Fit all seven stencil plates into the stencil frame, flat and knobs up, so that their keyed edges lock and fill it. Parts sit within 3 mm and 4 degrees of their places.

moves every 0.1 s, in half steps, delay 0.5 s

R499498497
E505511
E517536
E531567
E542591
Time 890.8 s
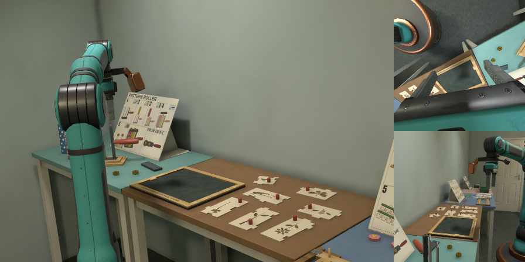C514 R414591703500600500457500590110

E544595
E536577
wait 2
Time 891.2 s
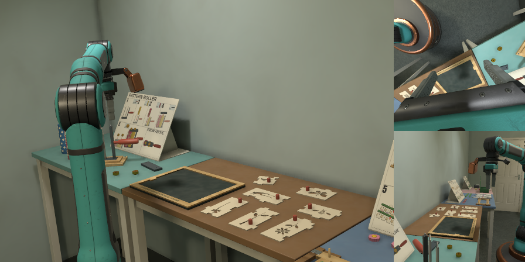C514 R414591703500600500457500590110

hold
hold
hold
hold
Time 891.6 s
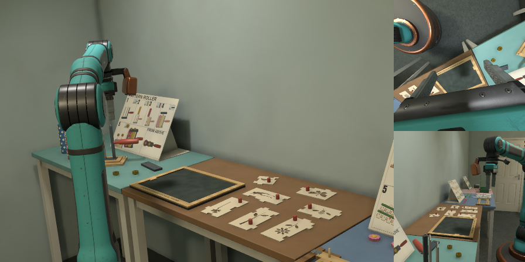C514 R414591703500600500457500590110

hold
R514504494501504498460
R534512490502506496460
R561526483503512495460
R585536478503516493460
R605546474505522489474
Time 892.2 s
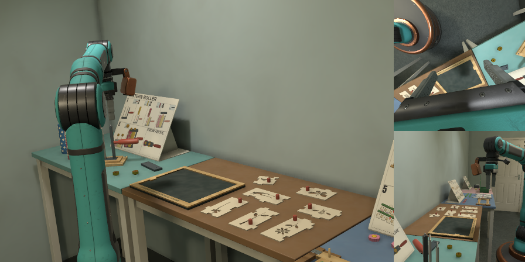C514 R414591703500600500457500590109

R618552471505524489500
R625554468505526487500
R629556467504526487500
R628556468504526487500
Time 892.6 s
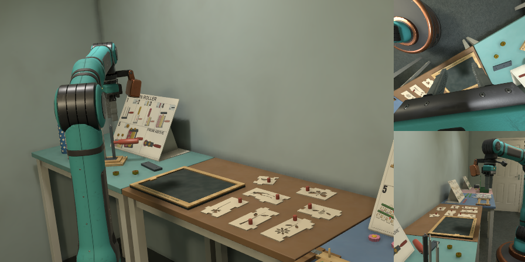C514 R422595701502600501462500592037

R627556468501526486500
R627556467501526486500
R629556467501526484500
R629554468502526484500
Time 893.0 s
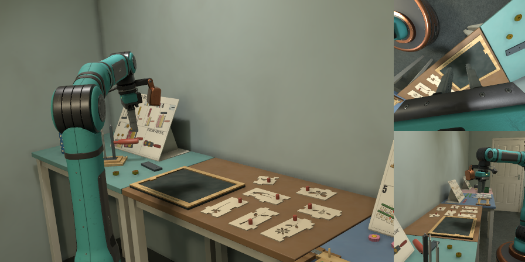C514 R443605696509600502476500597032

R627556467501526484500
R628556466501526486500
R628556465498524486500
R629556466498526486500
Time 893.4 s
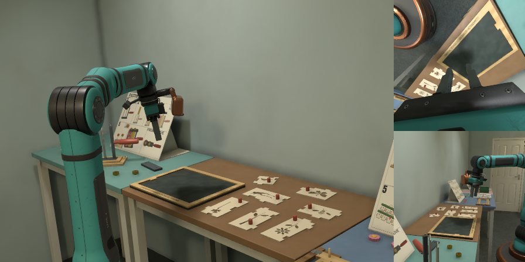C514 R465615691516599501491500600032

R630554465499526484500
R629554465498526484500
R628556465498526484500
R628556466497526486500
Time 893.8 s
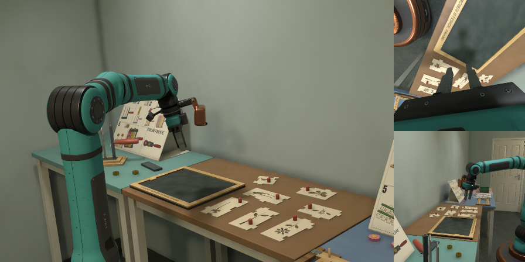C514 R487625686523597499506500600032

R628556465497526486500
R627554464496526486500
R627554465496526487500
R627554464495526487500
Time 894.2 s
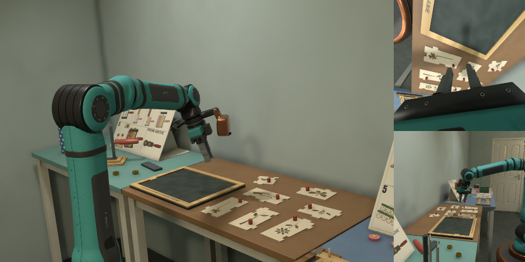C514 R509634680530595493522500598032

R626554466495524487500
R616550467494522487500
R602544473495520489500
R577534478495516491500
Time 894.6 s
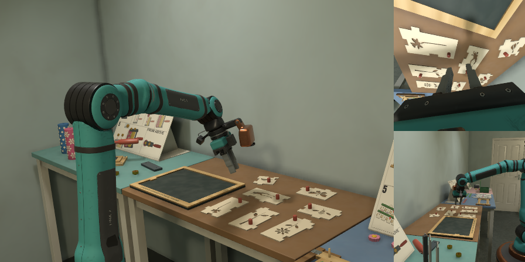C514 R531644675535593486537500593032

R553524484496512493500
R527514491
hold
hold
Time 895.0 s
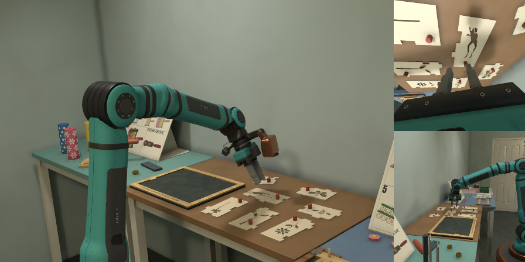C514 R551654670538590479549500587032

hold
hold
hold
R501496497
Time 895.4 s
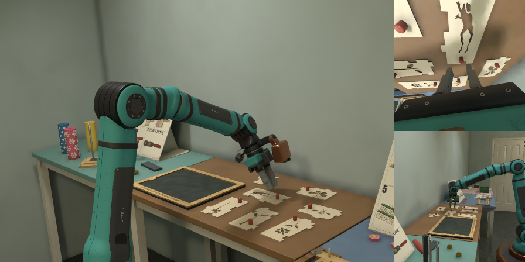C514 R558657668540588475553500585032

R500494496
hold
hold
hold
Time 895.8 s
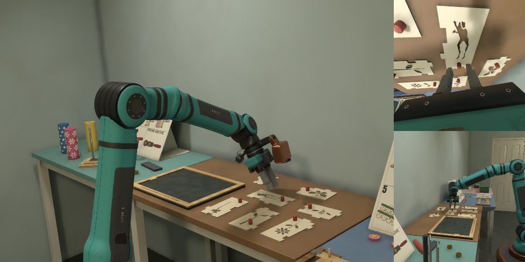C514 R558657668540588475553500585032

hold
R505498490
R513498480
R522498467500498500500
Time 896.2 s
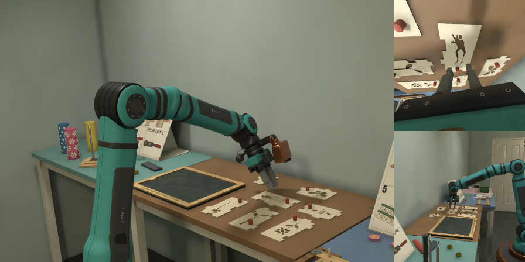C514 R558657667540588475553500585032

R529502460
R533514455500496500500
R536526456
R531534467
R526536477500498500500
R517530485
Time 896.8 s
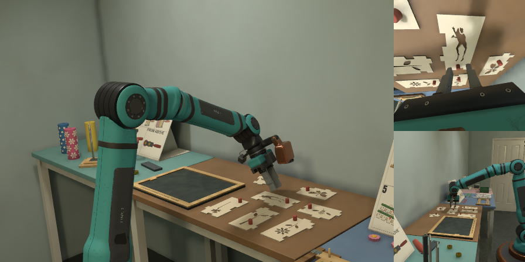C514 R561657663540588475553500585032

R510522489
hold
hold
hold
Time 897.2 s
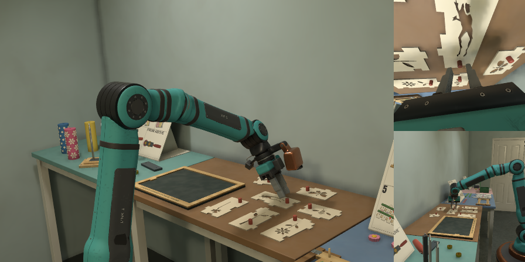C514 R567663658540588476551500586032

R499498498500500500468
hold
hold
hold
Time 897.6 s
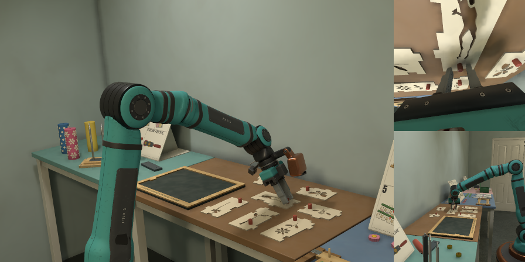C514 R568666656540588476551500586032

hold
hold
R499480498
R496462500500496500500
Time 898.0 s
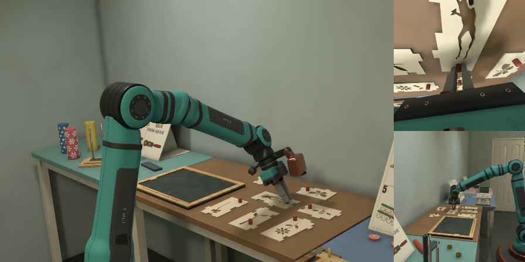C514 R568666656540588476551500586012

R485446506502486499500
R470442513502472499500
R461452520500462500500
R454466523500456500500
R452482525501452502500
R451490524503452501500
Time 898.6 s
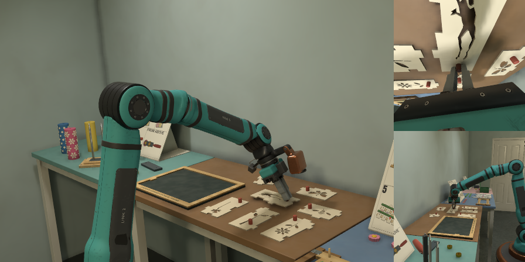C514 R568661657541588477549500587012

R450496522502452501500
R450496524502452500500
R447498525500452500500
R447496525500452500500
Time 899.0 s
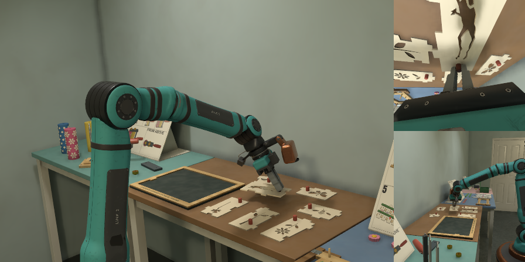C514 R561655661545588487526501596012

R447498523500452500500
R448498523502450500500
R447498524502450500500
R447498524501452502500
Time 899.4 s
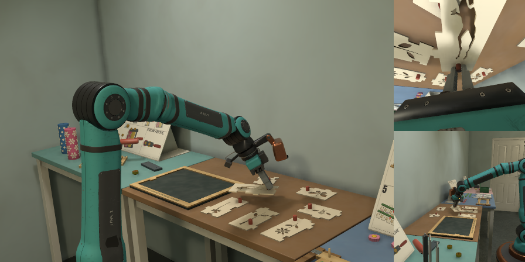C514 R552655665547588501498500600012

R446496524501452503500
R445498523502452501500
R446496525502452501500
R445496523502452501500
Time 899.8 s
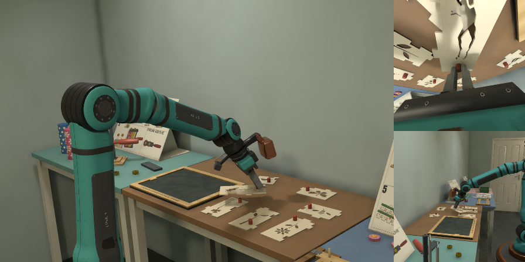C514 R543655669545588514469501595012

R445496523500452500500
R444498522500450500500
R444498522501450501500
R444498522501452501500
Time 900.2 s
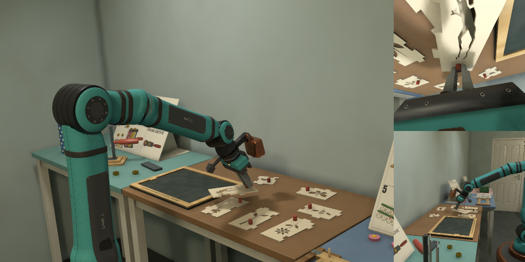C514 R533655674538588528441500580012

R444496522501452502500
R443496520501452502500
R442498520501452502500
R443498520501452502500
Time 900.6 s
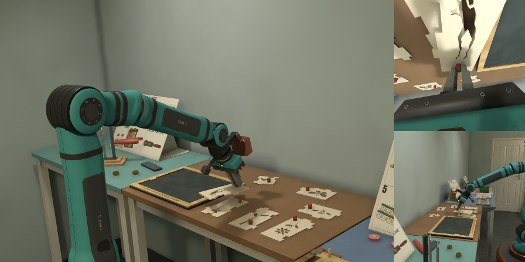C514 R525655678530588536422501563012

R444498521500450500500
R444496521498450501500
R443496521500450502500
R442498518500452502500
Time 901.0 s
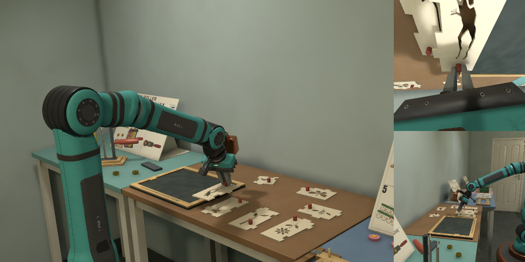C514 R515655682518588543408500538012

R441498518500452502500
R442498518500452502500
R443498518500452502500
R442498517500452502500
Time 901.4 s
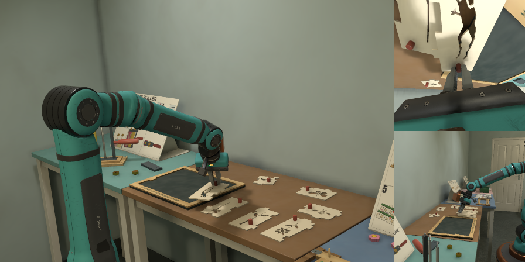C514 R506655686505589546400501510012

R442498515500452500500
R442496516500450500500
R444496517500450500500
R445496516499450502500
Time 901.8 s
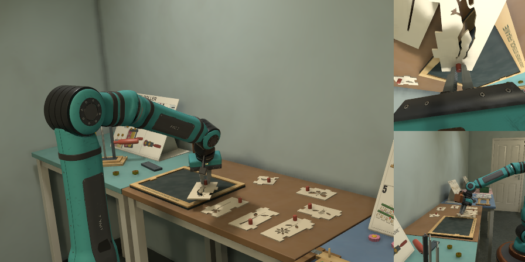C514 R496655689492588546402500481012

R445498514499452502500
R444498515499452502500
R443498513499452502500
R444502514499452502500
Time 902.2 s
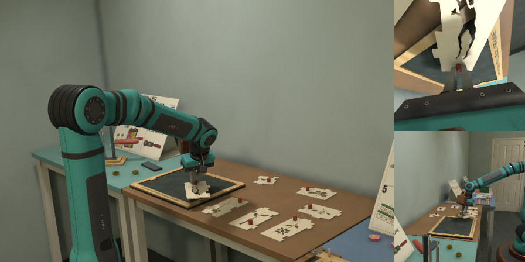C514 R486655692479588542411501454012

R449512512499456501500
R457522509500462500500
R469530506500472500500
R482532503501484502500
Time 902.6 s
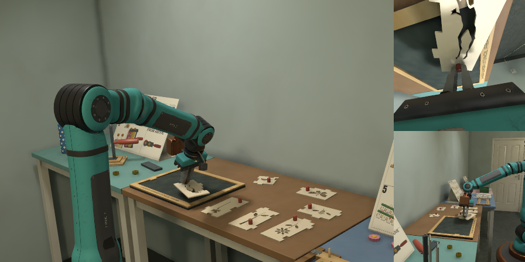C514 R477655695468589534428501431012

R491524501
R496510498500498500500
hold
hold
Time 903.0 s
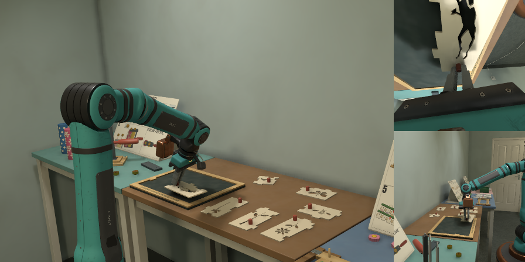C514 R469658697461589525446500416011

hold
R498498504
R496498509
R496498509
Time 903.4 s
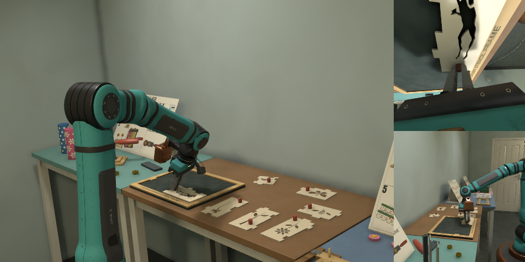C514 R468662697460589524449500414011

R499500505
R498504501
R499508498
R500508496
hold
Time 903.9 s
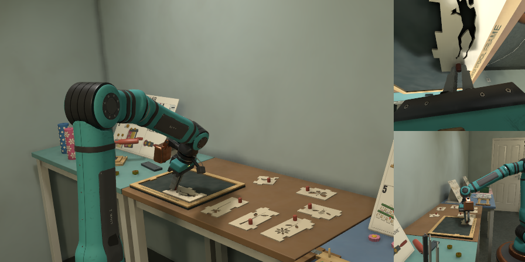C514 R468662699460589523449500414011

R500500496
hold
hold
R498498497500500500513
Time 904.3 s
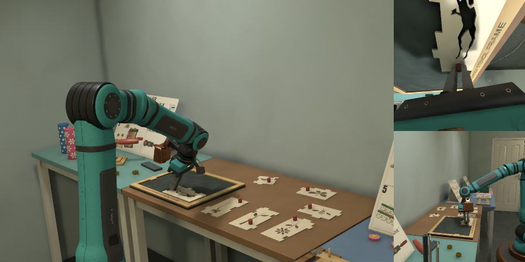C514 R468663699460589524449500414011

hold
hold
hold
R501488497500500500508
R502472496
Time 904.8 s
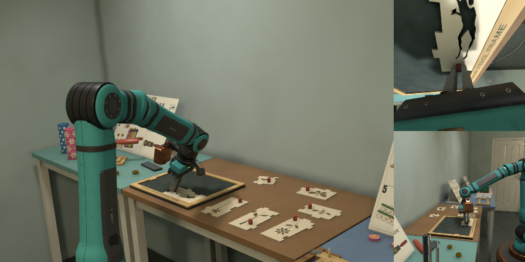C514 R468663699460589524449500414011

R513462483500508500500
R528460460500522500500
R544470438500534500500
R555480423502542499500
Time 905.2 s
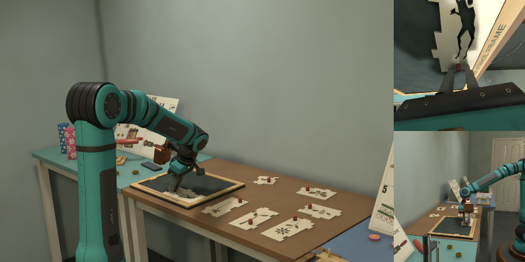C514 R468663699460589524449500414032

R562490419502546499500
R565496416500548497500
R567498413499548499500
R567498413499548499500
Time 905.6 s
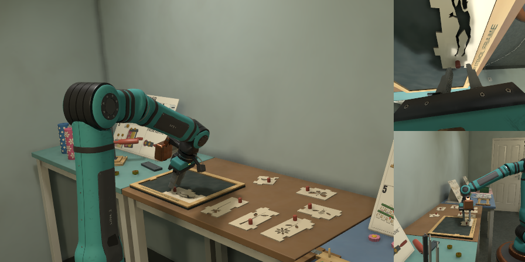C514 R471658695462589526443500418032

R566498412498550499500
R568498413499550497500
R566498411499550497500
R568498412499548497500
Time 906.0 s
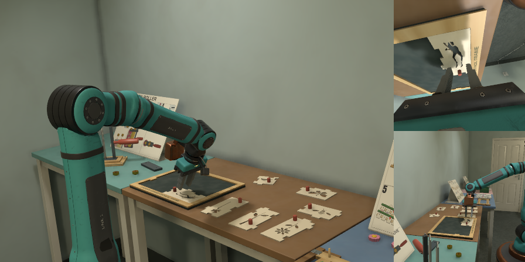C514 R481657682470588536423500436032

R566498412498548499500
R569498412498548499500
R568500411498550498500
R569500409498550498500
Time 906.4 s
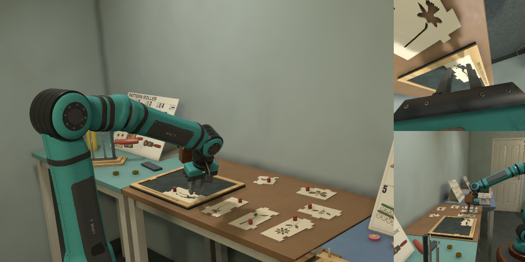C514 R493656667482588543408500461032

R567498409498548498500
R569498410498548498500
R566498410496548498500
R566498408496550499500
